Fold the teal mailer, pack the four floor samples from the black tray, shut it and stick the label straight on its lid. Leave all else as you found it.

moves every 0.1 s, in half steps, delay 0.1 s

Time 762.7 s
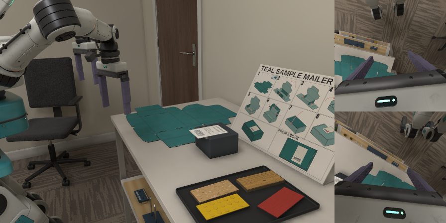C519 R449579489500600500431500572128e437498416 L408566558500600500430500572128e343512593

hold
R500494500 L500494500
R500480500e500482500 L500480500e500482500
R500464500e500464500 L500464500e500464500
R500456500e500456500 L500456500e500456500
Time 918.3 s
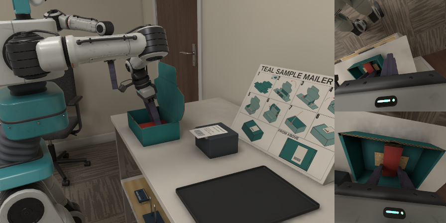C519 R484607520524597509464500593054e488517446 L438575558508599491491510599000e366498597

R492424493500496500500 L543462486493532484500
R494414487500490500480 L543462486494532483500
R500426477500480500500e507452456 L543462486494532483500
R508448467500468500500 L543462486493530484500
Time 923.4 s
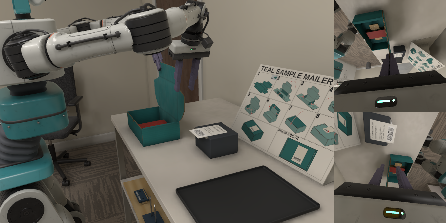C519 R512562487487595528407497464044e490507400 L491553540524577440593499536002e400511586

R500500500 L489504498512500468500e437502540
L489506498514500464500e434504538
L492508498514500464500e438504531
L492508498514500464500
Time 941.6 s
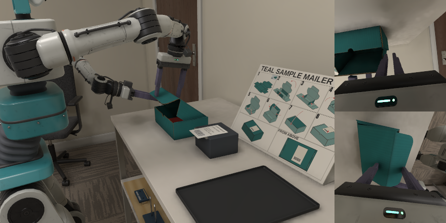C519 R496579528478597507408482464087e484506454 L487590558590536524474501596018e380538594

L559510514500528512500
L552514510501526510500
L535522504499516506500
L513530501498506503500
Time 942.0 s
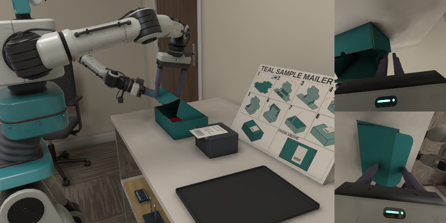C519 R497579528478597507408482464087e484506454 L498592561590542509490500600018e381533595

L504534498
L501530498e506516494
L498532499501500503500
hold
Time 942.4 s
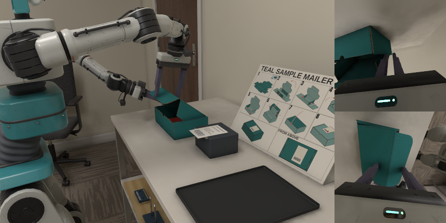C519 R496579528478597507408482464087e484506454 L499595560591540507492500600018e382536594

hold
R502508501501500498494
R503510502502502492490
R506512501504502486500
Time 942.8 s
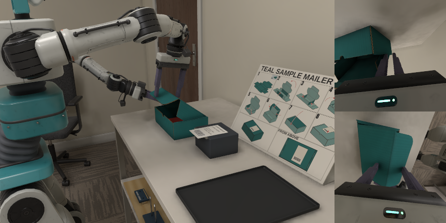C519 R496580528480598508408484464087e484506454 L499595560592540507492501600018e381536594

R504512500507502481493
R506514501509504477500
R505514503510504476495
R509512505510504476500
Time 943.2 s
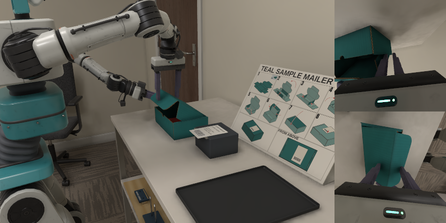C519 R497582528499599514406503466068e486500446 L499595560592540507492501600018e381536594

R511510504510504476494e495468488
R510512503507504476500
R509514505508504475494
R509514505510504476500
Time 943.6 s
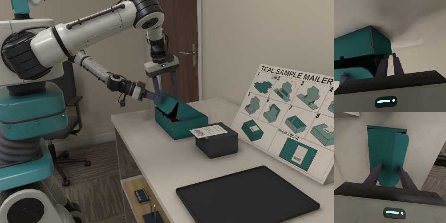C519 R498584528515597520407521470056e485495444 L499595560592540507492501600018e381536594

R511512504510504476493
R511512504508504475500
R511510504506502478500
R510506503505502487500
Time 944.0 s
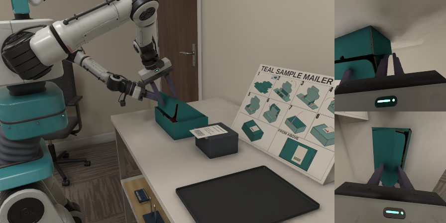C519 R499586528533591525412540474049e483490445 L499595560592540507492501600018e381536594

hold
hold
hold
R507516504501500491503e508520502
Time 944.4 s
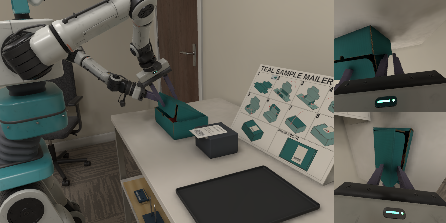C519 R499586529537589527413543476049e482488446 L499595560592540507492501600018e381536594

R505526503505500484504e511530504
R502528501505500487500e508524507
R500524500502500492512
R496520500498500503500
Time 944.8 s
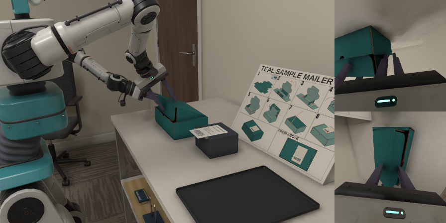C519 R498590528544585529417551477061e483493447 L499595560592540507492501600018e381536594

R494514499494498515509 L498528499
R489512498492498521500 L498512499
R488512497491498523507 L496492502
R484518495489496526500 L489478519
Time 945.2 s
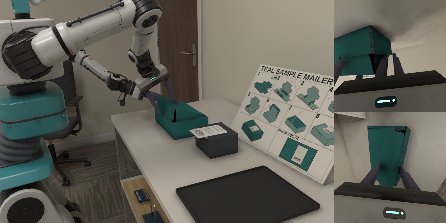C519 R496592528532591525412539473078e485495446 L498595561591542507492501600018e382534594

R484520495490496529500 L481464537502500501516
R484522495491496527500 L470452555497500501500e447456523
R489522496491496523500 L463442564490500501500e433444523
R495522497494496515500 L457436558479498504500
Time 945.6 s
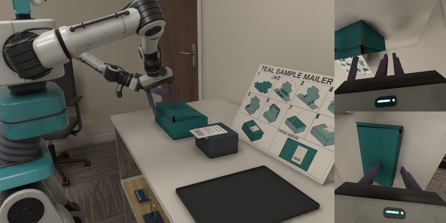C519 R493596527515597520407520469078e487501445 L492585571590543506492503600034e371525599

R497522498 L455436545469498505500
R497516501 L459440518465498505500
R498504499 L463448492463498504500
R498480496e499484495 L468458463463498504500
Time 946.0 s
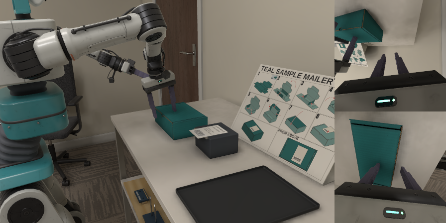C519 R493599527512597519407518468078e487503445 L484573576589546498490525596034e359516600

R499458486500500500460e499470481 L474466438463498504500
R501456454500500500460e506466455 L478474418465496505500
R500470421497500501460e509466433 L484480405465496505500
R500480405496500500500 L489488396467498504500
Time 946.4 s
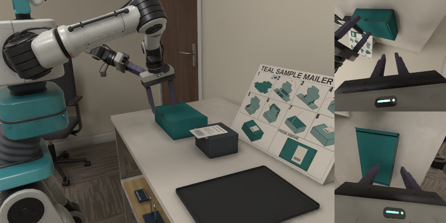C519 R493591517512598518407518468076e488496435 L478565559588546486486553584034e354512600

R499484400496500500460 L494494395471500502500e531524502
R500488398494500499460 L498500397471498502500e544528500
R500488398494500499463 L501502396473498503500e555534497
R500488398 L502506394474500501500
